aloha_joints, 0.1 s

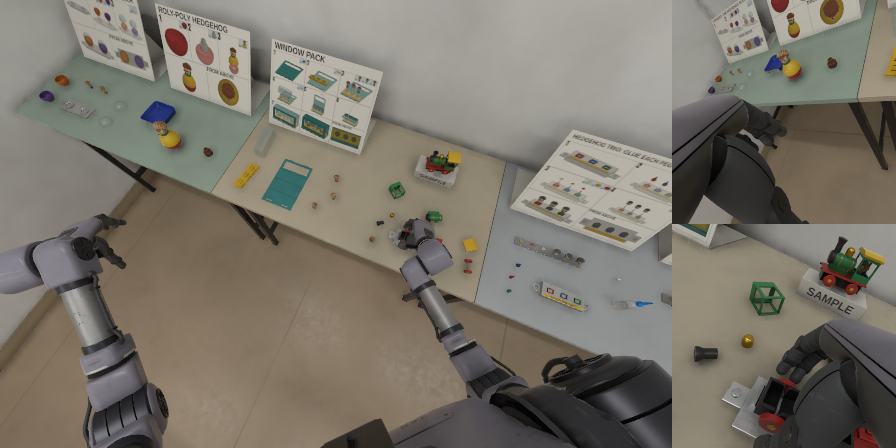R joints -17 7 96 -16 -44 61, 389 -349 30, 18 19 -97, 72 -69 0, 62, tips 15 8 124, 24 85 126, 5 85 125, -11 40 65, -27 38 59. L joints 24 24 90 24 -77 0, 592 425 250, 0 0 -100, -100 0 0, 96, tips 15 12 123, 26 -105 124, 5 -106 125, -16 -106 122, -40 -102 103. Torso joints 595. Base. Camera 212 -20 882, 34 -13 -93, -36 -93 0
[0.419, 0.426, 1.577, 0.426, -1.349, 0.002, 1.00, 0.015, 0.012, 0.123, 0.026, -0.105, 0.124, 0.005, -0.106, 0.125, -0.016, -0.106, 0.122, -0.040, -0.102, 0.103, -0.303, 0.128, 1.675, -0.274, -0.774, 1.065, 0.64, 0.015, 0.008, 0.124, 0.024, 0.085, 0.126, 0.005, 0.085, 0.125, -0.011, 0.040, 0.065, -0.027, 0.038, 0.059, 0.595, 0.000, 0.000, 0.000]

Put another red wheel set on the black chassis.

[0.419, 0.426, 1.577, 0.426, -1.349, 0.002, 1.00, 0.015, 0.012, 0.123, 0.026, -0.105, 0.124, 0.005, -0.106, 0.125, -0.016, -0.106, 0.122, -0.040, -0.102, 0.103, -0.312, 0.133, 1.726, -0.260, -0.816, 1.051, 0.65, 0.015, 0.008, 0.124, 0.024, 0.085, 0.126, 0.005, 0.085, 0.125, -0.011, 0.040, 0.066, -0.027, 0.038, 0.059, 0.595, 0.000, 0.000, 0.000]
